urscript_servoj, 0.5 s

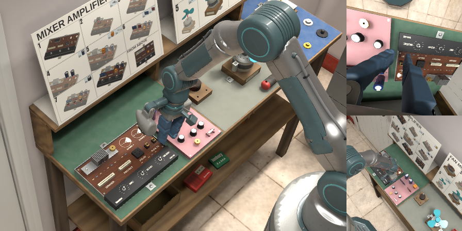R joints 1 43 108 18 29 -5, 562 31 54, 2 15 -99, 18 97 15, 23. Torso joints 249. Base. Camera -42 876 1429, 36 -52 -77, -76 -64 8
servoj([0.0100, 0.7538, 1.8814, 0.3067, 0.5026, -0.0918])
rq_move(189)
set_torso([0.249])
set_base([0.000, 0.000, 0.0000])

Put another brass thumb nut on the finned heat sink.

servoj([0.1723, 0.7157, 2.0448, 0.3929, 0.4145, -0.3871])
set_base([0.000, 0.000, -0.0006])
